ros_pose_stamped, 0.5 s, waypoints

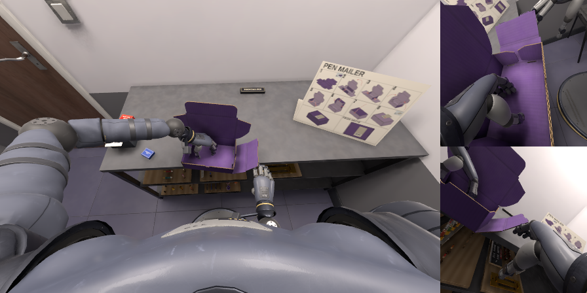R 303 -164 835, 57 -7 -82, 81 -10 57, 92, tips 15 -7 125, 20 98 126, 4 102 126, -13 101 122, -28 100 104. L 435 50 824, -19 2 -98, -32 94 8, 55, tips 15 -13 125, 21 -81 125, 4 -85 126, -13 -82 122, -27 -83 110. Base. Head -3 60. Camera 113 -3 1460, 50 -3 -87, -5 -100 0
right_pose: {position: {x: 0.3032, y: -0.1636, z: 0.8348}, orientation: {x: 0.715, y: 0.632, z: 0.199, w: 0.225}}
right_gripper: {position: 0.0919}
right_thumb: {thumb_x: 0.0146, thumb_y: -0.0071, thumb_z: 0.1245}
right_index: {index_x: 0.0205, index_y: 0.0981, index_z: 0.1263}
right_middle: {middle_x: 0.0035, middle_y: 0.1015, middle_z: 0.1256}
right_ring: {ring_x: -0.0128, ring_y: 0.1013, ring_z: 0.1218}
right_little: {little_x: -0.0276, little_y: 0.1003, little_z: 0.1045}
left_pose: {position: {x: 0.4353, y: 0.0502, z: 0.8235}, orientation: {x: 0.164, y: -0.982, z: -0.027, w: 0.092}}
left_gripper: {position: 0.0545}
left_thumb: {thumb_x: 0.0152, thumb_y: -0.0132, thumb_z: 0.1246}
left_index: {index_x: 0.0210, index_y: -0.0805, index_z: 0.1250}
left_middle: {middle_x: 0.0039, middle_y: -0.0849, middle_z: 0.1260}
left_ring: {ring_x: -0.0128, ring_y: -0.0815, ring_z: 0.1217}
left_little: {little_x: -0.0272, little_y: -0.0826, little_z: 0.1096}
base: {forward: 0.0000, left: 0.0000, turn_left: 0.000}
head: {pan: -0.052, tilt: 1.053}

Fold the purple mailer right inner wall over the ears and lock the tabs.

right_pose: {position: {x: 0.3243, y: -0.1423, z: 0.8880}, orientation: {x: 0.664, y: 0.717, z: 0.152, w: 0.146}}
right_gripper: {position: 0.0337}
right_thumb: {thumb_x: 0.0164, thumb_y: 0.0332, thumb_z: 0.1235}
right_index: {index_x: 0.0203, index_y: 0.0762, index_z: 0.1258}
right_middle: {middle_x: 0.0041, middle_y: 0.0868, middle_z: 0.1251}
right_ring: {ring_x: -0.0128, ring_y: 0.0960, ring_z: 0.1218}
right_little: {little_x: -0.0276, little_y: 0.0965, little_z: 0.1059}
left_pose: {position: {x: 0.4326, y: 0.0556, z: 0.8124}, orientation: {x: 0.166, y: -0.980, z: -0.045, w: 0.102}}
left_gripper: {position: 0.0522}
left_thumb: {thumb_x: 0.0155, thumb_y: -0.0135, thumb_z: 0.1246}
left_index: {index_x: 0.0209, index_y: -0.0807, index_z: 0.1251}
left_middle: {middle_x: 0.0029, middle_y: -0.0789, middle_z: 0.1270}
left_ring: {ring_x: -0.0128, ring_y: -0.0821, ring_z: 0.1217}
left_little: {little_x: -0.0271, little_y: -0.0825, little_z: 0.1096}
head: {pan: -0.053, tilt: 1.052}
